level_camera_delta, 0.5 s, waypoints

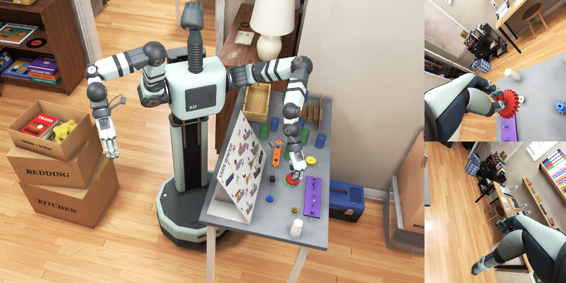R -346 976 946, 0 100 0, 32 0 -95, 81, tips 13 -10 103, 18 89 104, 3 90 105, -11 90 102. L 354 1191 992, 1 100 -1, -34 1 94, 8, tips 13 -29 104, 20 -48 105, 5 -50 106, -9 -36 47. Base. Camera 1382, 1 71 71, 100 -1 0

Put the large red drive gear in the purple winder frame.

R501500501500500500500 L585555476491512501492t501485495i499507497m500511495r500500500 B500500500
